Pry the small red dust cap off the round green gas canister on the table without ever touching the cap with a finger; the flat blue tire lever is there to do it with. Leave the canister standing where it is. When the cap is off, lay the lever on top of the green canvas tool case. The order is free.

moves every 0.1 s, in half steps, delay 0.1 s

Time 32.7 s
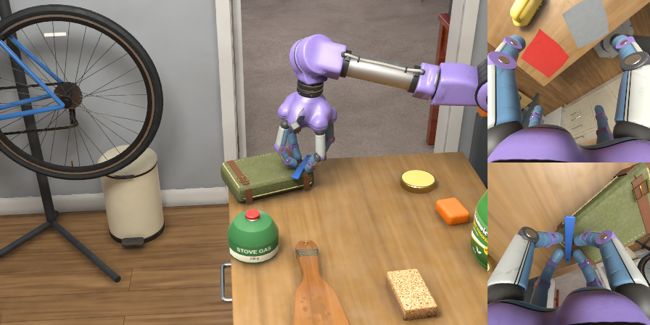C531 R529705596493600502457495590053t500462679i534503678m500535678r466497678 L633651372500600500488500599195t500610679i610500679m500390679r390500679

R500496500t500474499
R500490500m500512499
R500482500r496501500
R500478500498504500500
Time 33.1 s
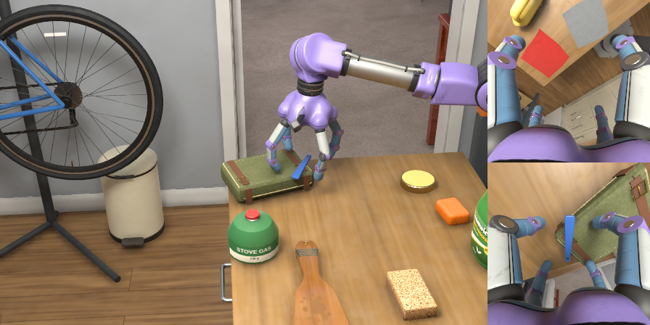C531 R529704596493600502457495590125t500428679i572500679m500572679r428500678 L633651372500600500488500599195t500610679i610500679m500390679r390500679

R500482500498506500500
R502490500500510502500
R502496498501516506500
R502502498501520506500
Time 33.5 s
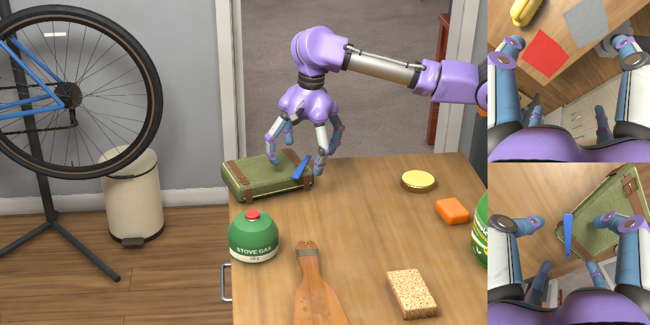C531 R529701596492600502462495592126t500427679i573500678m500572679r427500679 L633651372500600500488500599195t500610679i610500679m500390679r390500679

R500502500502522508500
R500504498502522508500
R500502498500522508500
R500502498500522508500
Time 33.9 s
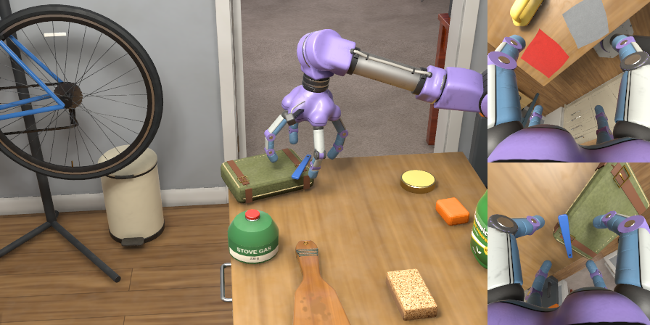C531 R529701596487599505478492597126t500427679i573500678m500572679r427500679 L633651372500600500488500599195t500610679i610500679m500390679r390500679

R502502500500522508500
R502504500499520506500
R502504500499520506500
R500502498500522508500
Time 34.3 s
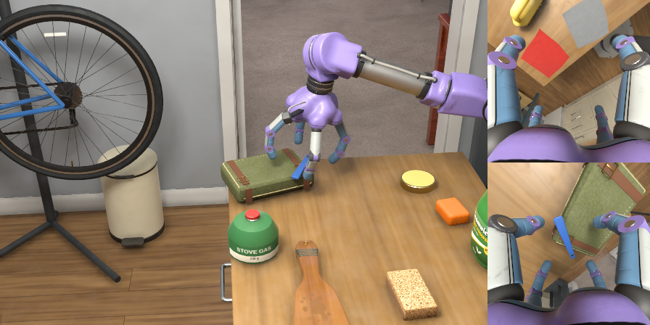C531 R529702596482598507494491599126t500427679i573500678m500572679r427500679 L633651372500600500488500599195t500610679i610500679m500390679r390500679

R500502498500522508500
R502504498498520509500
R500502498498520509500
R502504500498522509500
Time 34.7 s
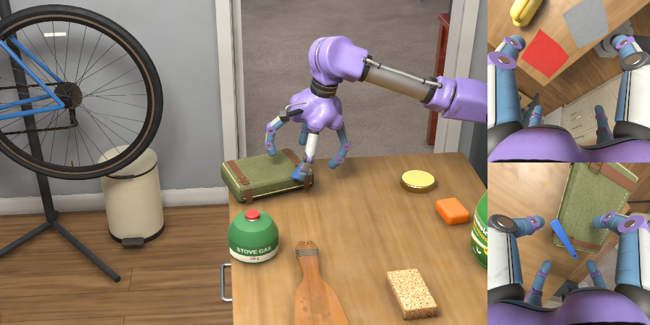C531 R529702595477597510510492599126t500427679i573500678m500572679r427500679 L633651372500600500488500599195t500610679i610500679m500390679r390500679

R500502498498522511500
R502504498498520511500
R500502500498520509500
R500502500498520509500
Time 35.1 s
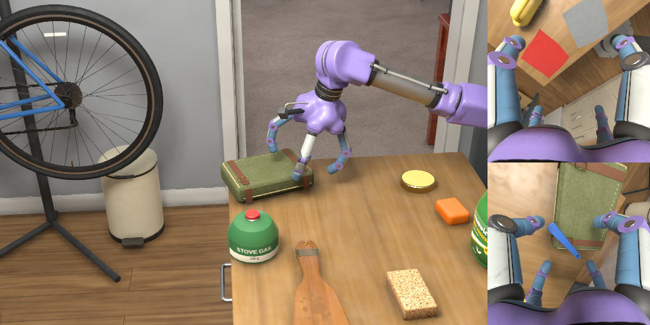C531 R529702595472595512526495596126t500427679i573500678m500572679r427500679 L633651372500600500488500599195t500610679i610500679m500390679r390500679

R500502498496520509500
R502502498496518509500
R502502500497514507500
R500502500499508504500
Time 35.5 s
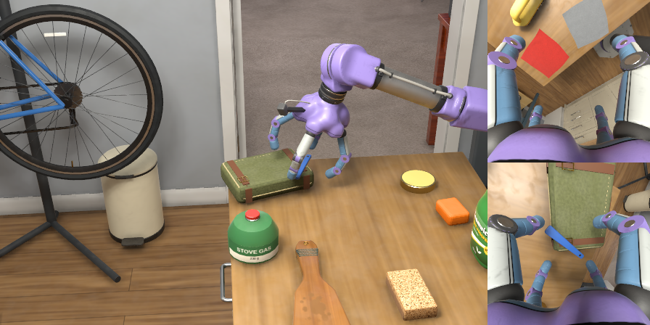C531 R529703595468594514540499592126t500427679i573500678m500572679r427500679 L633651372500600500488500599195t500610679i610500679m500390679r390500679

hold
hold
hold
R500508502500498500500
R500516502500496500500
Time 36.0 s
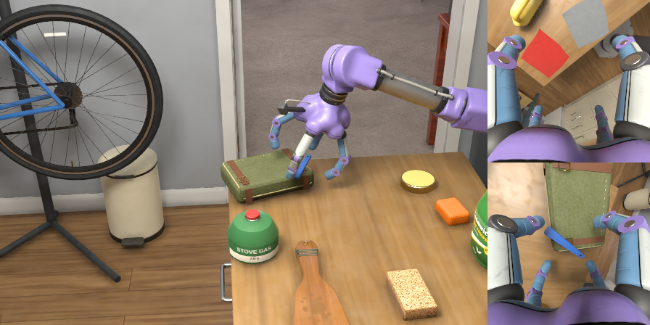C531 R529703595467593515542500591126t500427679i573500678m500572679r427500679 L633651372500600500488500599195t500610679i610500679m500390679r390500679

R500518502500496500500
R500516502
R500514502500498500500
R500514500
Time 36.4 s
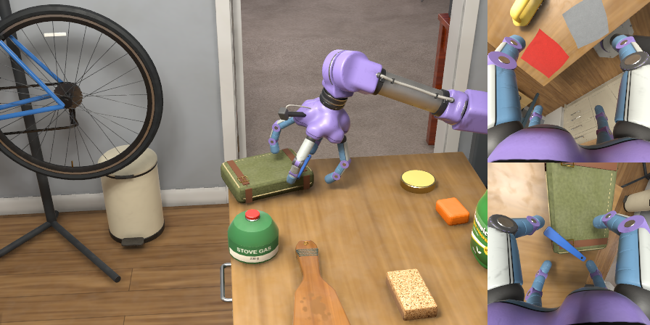C531 R529707595467593514540500592126t500427679i573500678m500572679r427500679 L633651372500600500488500599195t500610679i610500679m500390679r390500679

hold
hold
hold
Rt500512500i488500500m500488500r512500500
hold
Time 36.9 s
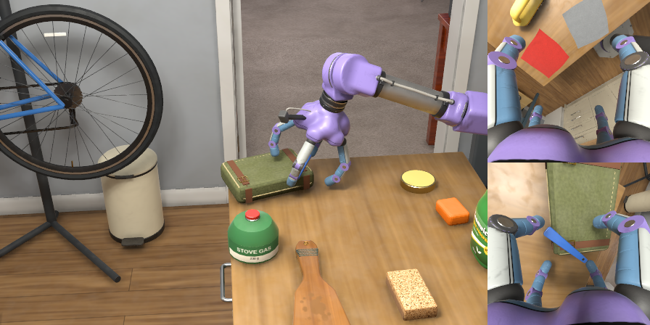C531 R529708595467593514539500592126t500427679i573500678m500572679r427500679 L633651372500600500488500599195t500610679i610500679m500390679r390500679

Rt500507500i494500500m500494500r506500500
Rt500502499i496500499m500495499r504500499
Rt500506499i493500499m500490499r507500499
Rt500508498i489500498m500487498r511500498
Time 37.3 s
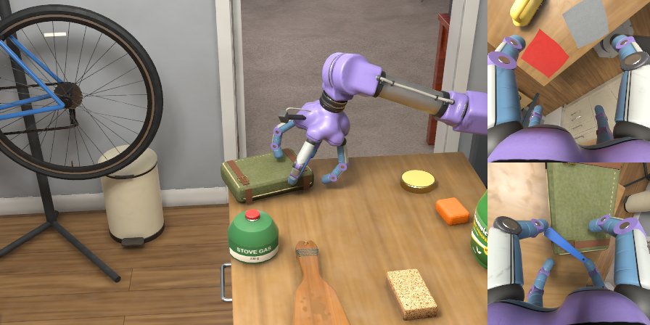C531 R529708595467593514539500592111t500435679i563500678m500565679r437500679 L633651372500600500488500599195t500610679i610500679m500390679r390500679

Ri491500499
Rt500511499i492500499m500486498r508500499
Rt500511499m500485498
hold
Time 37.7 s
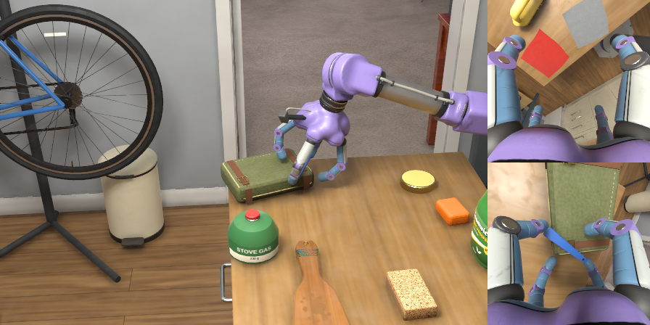C531 R529708595467593514539500592108t500436678i553500677m500564679r447500677 L633651372500600500488500599195t500610679i610500679m500390679r390500679

hold
R500488500t500509498i501500500m500487498r499500500
R500474500t500508499i503500501m500488499r497500501
R500466500t500507499i504500501m500489499r496500501
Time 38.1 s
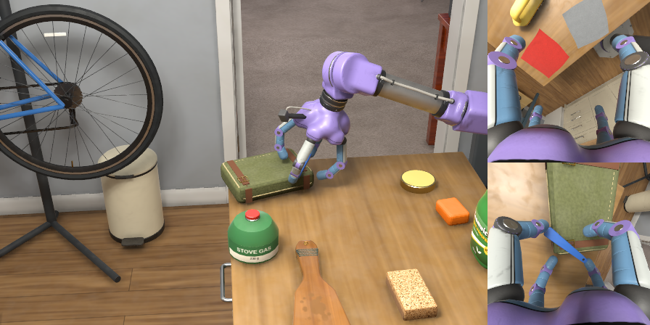C531 R529706595467593514539500592108t500437679i550500677m500564679r450500677 L633651372500600500488500599195t500610679i610500679m500390679r390500679

R500468500
R500470500i501500500m500488498r499500500
R500472500t500509498i497500499m500485497r502500499
R500482500t500510498i496500499m500484497r504500499
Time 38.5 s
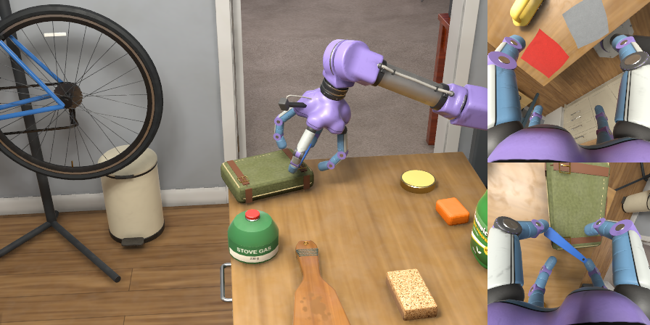C531 R529700595467593514539500592108t500437679i553500677m500564679r447500678 L633651372500600500488500599195t500610679i610500679m500390679r390500679

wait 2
Rm500485498
Rt500509499i501500500m500486498r499500500
R496498493502496498500t500517496i490500497m500475494r510500497
R489494480501490496500t500529492i474500490m500458487r526500490
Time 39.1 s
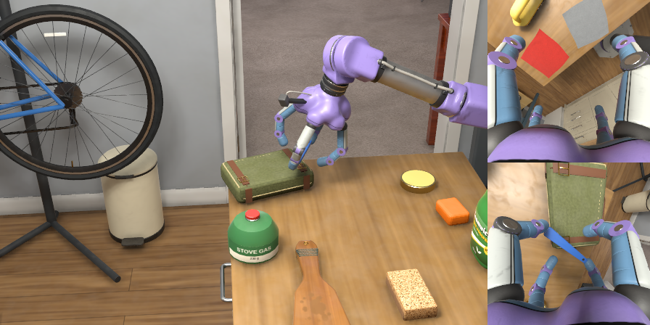C531 R529698595467593514539500592108t500437679i550500677m500564679r450500677 L633651372500600500488500599195t500610679i610500679m500390679r390500679

R482490467500482492500t500537488i465500485m500448480r535500485
R478486456502474489500i474500488r525500488
R472484447501470487500t500540487i486500494m500445478r514500494
R468482441499468488500i497500501r503500501
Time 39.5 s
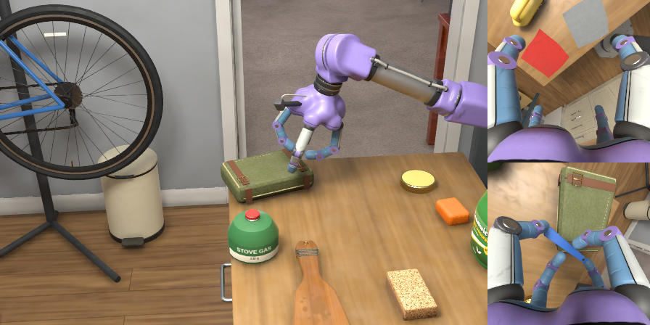C531 R526696589470595511527498596106t500438678i519500664m500563679r481500664 L633651372500600500488500599195t500610679i610500679m500390679r390500679

R468482438498464492500i501500503r499500503
R469486435498464498500t500539487i503500503m499446479
R470488437497466505500t500537488i503500502m499448481r498500501
R470492439494466512500t500535489i504500502m499451482r496500502
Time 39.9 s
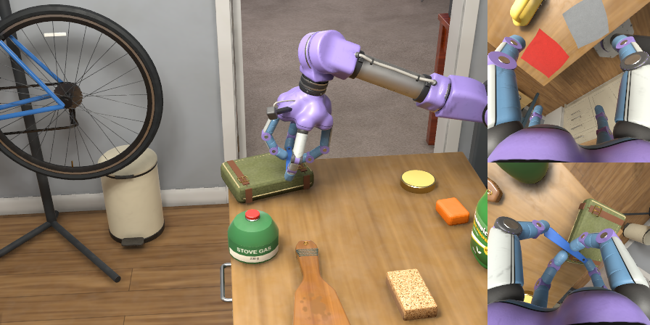C531 R519693576474597503502498600106t500438678i516500665m500563679r483500665 L633651372500600500488500599195t500610679i610500679m500390679r390500679

R470496441494468518500t500534490i505500502m500452483r495500502
R473498444493472522500t500533490i504500502m500453484r496500502
R474500446493474524500
R476502448494474526500t500535490i499500500m500451483r501500500
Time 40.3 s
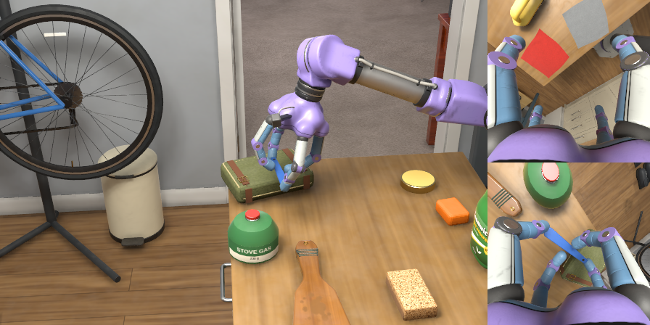C531 R513692563465593492479500598106t500438678i521500667m500563679r479500667 L633651371500600500488500599195t500610679i610500679m500390679r390500679

R477502450494476528500t500536489i496500498m500448481r504500498
R477500452496478528500
R481500459497482523500
R487502468498486517500t500535489i501500500m501450482r499500500
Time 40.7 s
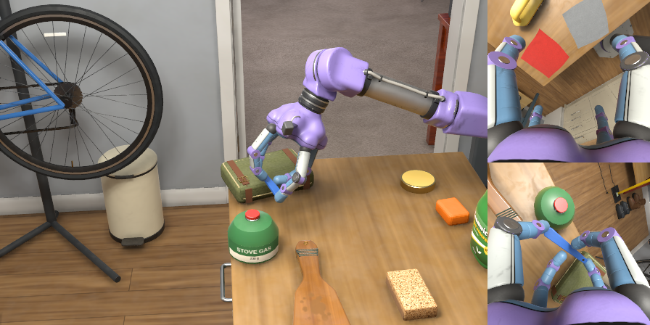C531 R507692552450585482462498593106t500438679i519500667m500563679r481500666 L633651372500600500488500599195t500610679i610500679m500390679r390500679

R492500481499492513500t500534490i503500501m501451483r497500502
R496500493499496506500
Ri502500502m500452484r497500502
Ri501500500m500452483r499500500
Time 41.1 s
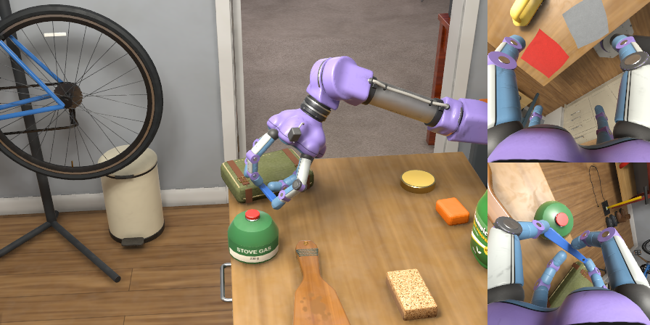C531 R505692547444580477456495590106t500438679i521500667m500563679r480500667 L633651372500600500488500599195t500610679i610500679m500390679r390500679

hold
R498502500
R487506497498500500500t500535489i498500499m499450482r502500499
R476510493t500536489i497500499m499449481r503500499
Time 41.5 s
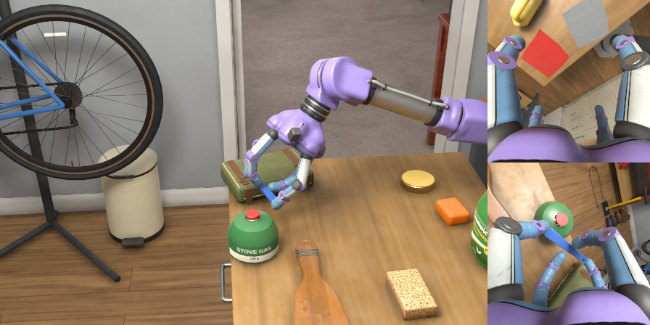C531 R504692547444580477456495590106t500438678i521500667m501564679r479500667 L633651372500600500488500599195t500610679i610500679m500390679r390500679

R476514495
R485516497500500500500
R493518497i500500501m501449482r499500500
R498516498t500534490i502500502m501451483r498500501
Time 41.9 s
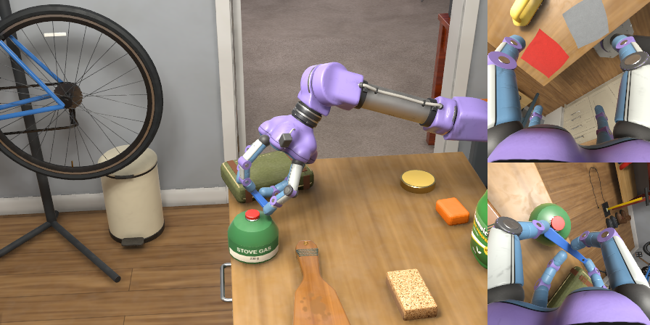C531 R500695546445580476456496590106t500438679i519500666m499564679r481500666 L633651372500600500488500599195t500610679i610500679m500390679r390500679

R500516500
R500518500t500533491i503500501m500452484r497500502
R500518500
R500516500
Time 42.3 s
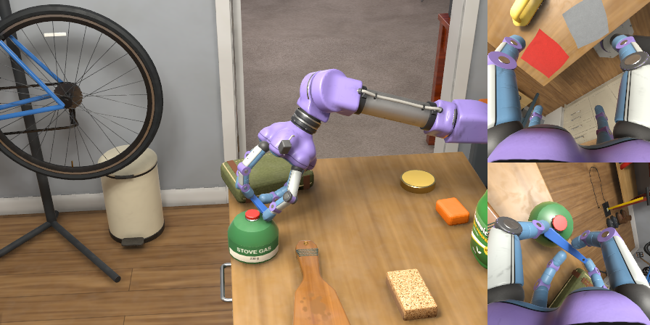C531 R500698546444579476456496590106t500438679i521500668m500564679r479500668 L633651372500600500488500599195t500610679i610500679m500390679r390500679

R500520500
R498524500502496500500r500500499
R494526499504490499500t500533490i499500499m500451483r501500499
R492526500506484499500
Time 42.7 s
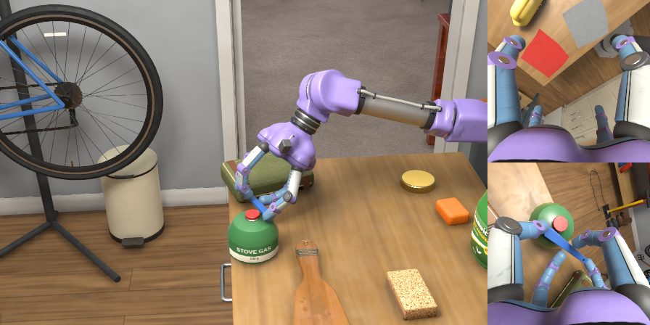C531 R500699545445579473454498589106t500438678i522500668m500564679r478500668 L633651372500600500488500599195t500610679i610500679m500390679r390500679

R491522498509482502500t500535489i498500499r502500499
R493520497513482503500i497500499m500449482
R493518495515482505500
R491518496514482507500
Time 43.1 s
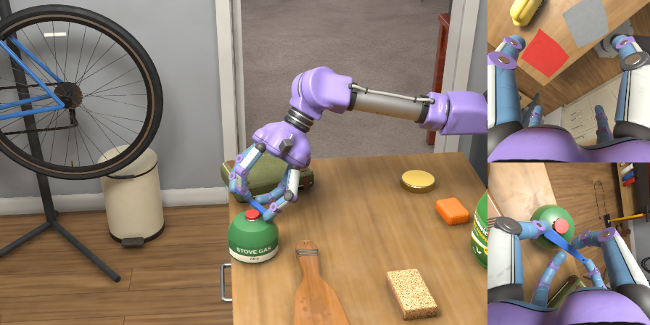C531 R498698544448579467442496581106t500439678i520500667m499564679r480500667 L633651371500600500488500599195t500610679i610500679m500390679r390500679

R491518496514482507500i501500500m501450482
R493520495512482506500t500534490i502500501m500451483r499500500
R493520495512482506500
R491520498509482504500t500533490i502500501r498500501
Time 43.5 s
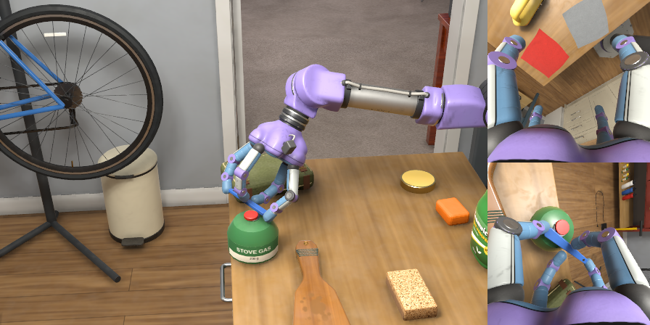C531 R497698543450578463432491572106t500439678i520500667m500564679r480500667 L633651371500600500488500599195t500610679i610500679m500390679r390500679

R491522498509482504500
R493522497509486502500
R496518501t500535489i498500499m500450482r502500499
R499514504507500503500
